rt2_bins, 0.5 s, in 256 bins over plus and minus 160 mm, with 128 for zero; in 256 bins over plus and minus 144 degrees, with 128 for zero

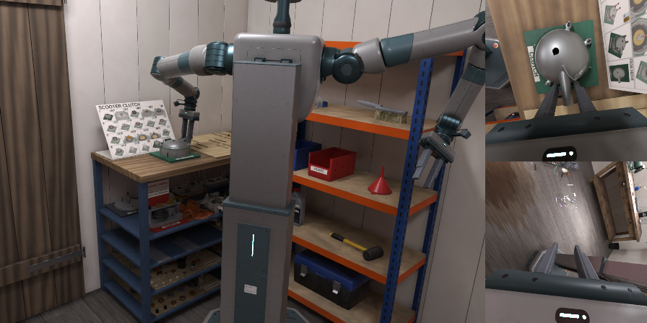R 17 -529 1044, -64 30 -71, -31 74 60, 42. L 573 616 942, -11 7 -99, 49 87 1, 39. Base. Camera -1436 -339 1470, 92 29 -28, 31 -95 4

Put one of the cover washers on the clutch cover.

0 128 128 128 128 128 128 170 128 128 173 128 128 128 176 128 128 128
